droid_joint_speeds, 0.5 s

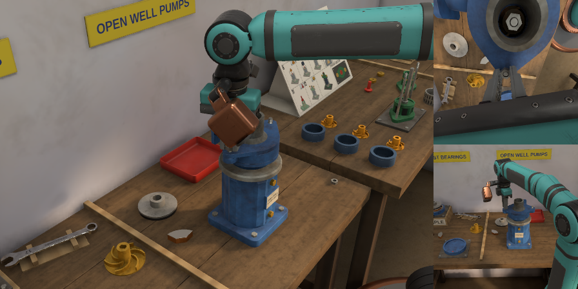R joints -3 -10 106 0 84 -86, 553 23 998, 0 0 -100, -100 3 0, 16. Camera 348 779 1480, 25 -81 -53, -96 -29 -1

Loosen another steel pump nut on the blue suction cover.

[0.00, 0.00, 0.00, -0.01, 0.00, -1.95, 1.00]
